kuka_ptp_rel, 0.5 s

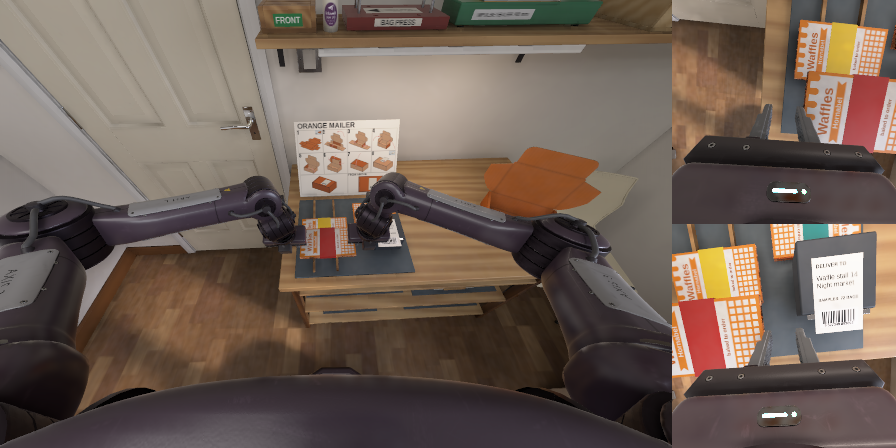R joints 66 30 -81 94 -77 -38 144, 526 -87 116, 34 0 -94, 3 -100 2, 33. L joints 77 38 -95 101 -70 -31 151, 516 142 115, 34 3 -94, 6 -100 -1, 33. Torso joints 803. Base. Head 0 52. Camera 131 2 707, 62 0 -79, 0 -100 0

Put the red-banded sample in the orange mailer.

R: PTP_REL {A1 0.83, A2 1.60, A3 -0.90, A4 -0.62, A5 1.46, A6 1.17, A7 -1.35}
R: GRIP(35.0)
L: PTP_REL {A1 0.08, A2 -2.97, A3 0.10, A4 -3.27, A5 0.44, A6 0.64, A7 -1.39}
L: GRIP(34.9)
